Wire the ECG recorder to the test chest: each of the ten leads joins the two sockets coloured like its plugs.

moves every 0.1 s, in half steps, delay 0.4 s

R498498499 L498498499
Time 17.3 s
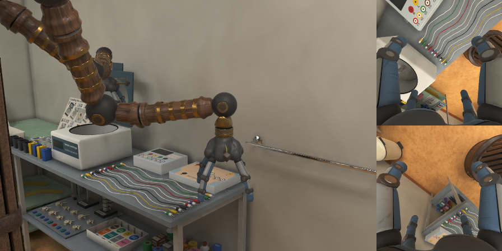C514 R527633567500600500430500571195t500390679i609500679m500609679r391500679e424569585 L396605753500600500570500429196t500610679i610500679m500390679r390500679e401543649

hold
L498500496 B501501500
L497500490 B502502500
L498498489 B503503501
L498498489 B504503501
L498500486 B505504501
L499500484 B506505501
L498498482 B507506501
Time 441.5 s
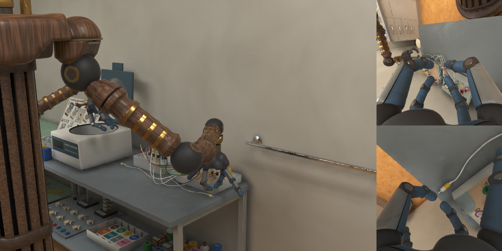C514 R526678670500600500568500574016t500481663i646500657m500516663r354500658e495608570 L399620743551570451415550483045t500532679i532500679m500468679r468500679e276611736

R497504500500502500500t500499503i501500499m500506504r497500498
R496512502
R497524500i502500498
R498532499
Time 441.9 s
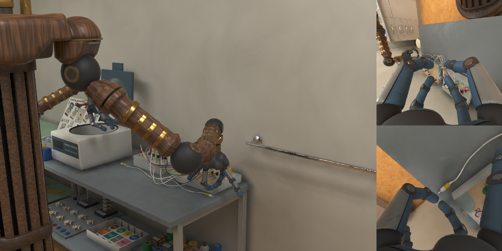C514 R526678670500600500568500574005t500485660i645500659m500510659r356500659e495608570 L399620743551570451415550483045t500533679i532500679m500468679r468500679e276611736

R500534497
R500528497
R498516499
R498506499
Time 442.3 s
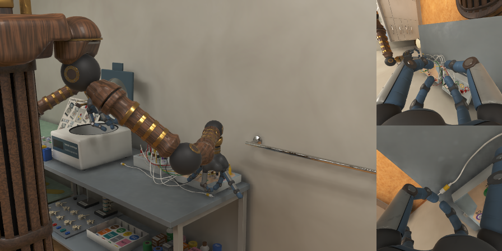C514 R525682671499600500568501573010t500485663i645500658m500515662r355500659e494610571 L399620743551570451415550483045t500533679i532500679m500468679r468500679e276611736

hold
hold
hold
Rt500505500m500495500
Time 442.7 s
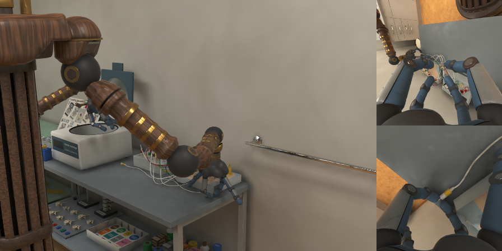C514 R525687671499600500568501573011t500485663i646500658m500515663r355500659e492611572 L399620743551570451415550483045t500533679i532500679m500468679r468500679e276611736

hold
Rt500505500m500495500
Rt500505500m500495500
Rt500503500m500498500
Rt500504497i498500502m500493495r501500500
Rt500510492i493500506m500484487r504500503
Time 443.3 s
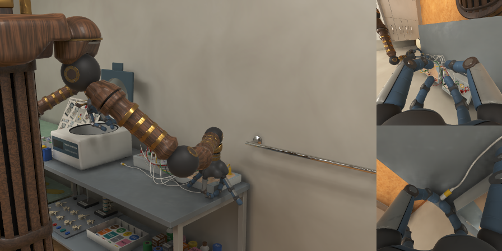C514 R525687671500600500568500573003t500489663i646500658m500511663r355500659e492611572 L399620743551570451415550483045t500533679i532500679m500468679r468500679e276611736

Rt500509493m500486489r508500506
Ri492500506r507500505
Ri492500506r505500503
R498492499t500509492i492500506m500485488r501500501
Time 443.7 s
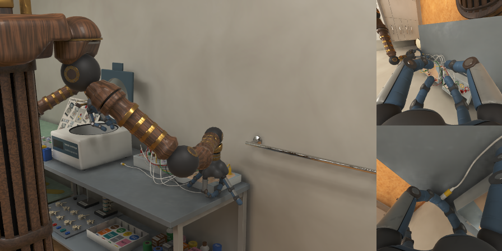C514 R525687671500600500568500573000t500492663i644500660m500508663r360500663e492611572 L399620743551570451415550483045t500533679i532500679m500468679r468500679e276611736

R500482497i492500505m500484487r499500499e510490502
R500466497t500510492i492500505e514484500
R497448498t500510491i492500505m500483486r499500499e514484498
R489430495503500502500i492500505r504500502e511484491
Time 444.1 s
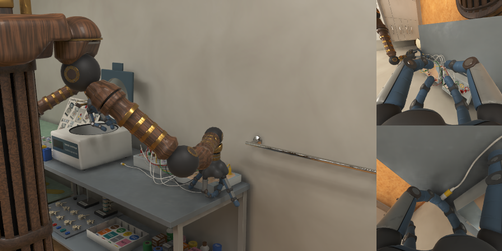C514 R525687671500600500568500573000t500493663i635500666m500508663r373500672e493611572 L399620743551570451415550483045t500533679i532500679m500468679r468500679e276611736

R476412488507500507500t500512490m500481484r505500503e509486480
R459396481511500512500t500513488m500479481r505500503e503490468
R445388474515502518500t500515486m500477478r505500502e497492459
R436386470518502520500t500517484m500474475e506474446 L504496491
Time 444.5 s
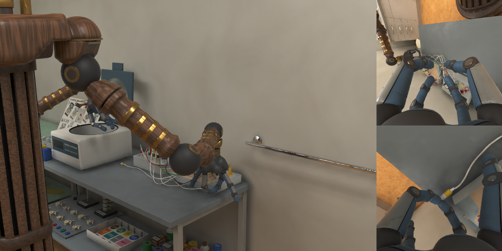C514 R525679671500600500568500573000t500492663i625500673m500508663r371500671e495608570 L399620743551570451415550483045t500533679i532500679m500468679r468500679e276611736

R434386468517500522500t500518483m500473473r503500501e517458438 L514496480
R433386467518500523500r505500502e515456440 L534494463
R431386469518500523500r505500502e511456442 L556488441
R431388469518500523500e508456444 L574484420
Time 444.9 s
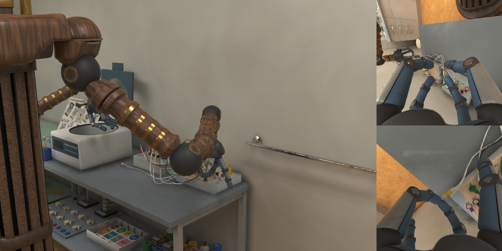C514 R515656667491599510569499572000t500493663i621500675m500508663r378500675e495605559 L399620743551570451415550483045t500533679i532500679m500468679r468500679e277611736

R431388466520498524500e496474453 L586484406
R430386468519498525500e488494465 L590484400
R431386469520500524500e485502472 L590480400
R430386470520500524500e485502472 L589480401
